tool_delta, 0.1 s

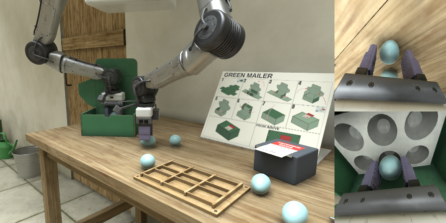R -239 221 1109, 1 100 5, -100 0 9, 42. L -76 244 873, 0 100 0, 7 0 100, 52. Base. Camera 291, 0 18 98, 100 0 0

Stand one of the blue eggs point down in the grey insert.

R502500513500500500495 L501500514500500499500 B500500500
